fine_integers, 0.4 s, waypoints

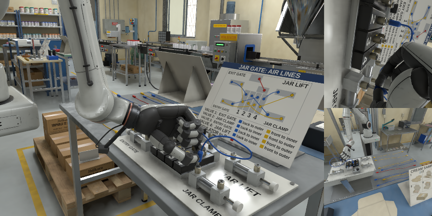R 453 -482 82, 25 -86 -45, 96 28 -2, 0, tips 22 51 154, 26 78 157, 9 64 87, -14 62 78, -32 60 71. Base. Camera -2 -849 390, 63 72 -29, 76 -65 2
45311,-48160,8217,12717,17209,-8011,0,2175,5119,15426,2602,7766,15712,930,6406,8725,-1450,6166,7804,-3224,6043,7088,0,0,0

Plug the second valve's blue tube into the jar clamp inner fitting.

45319,-48174,8198,12709,17196,-8016,0,2475,6126,14923,2809,6715,15062,928,6389,8813,-1438,6131,7826,-3124,5947,7184,-13,-12,-1
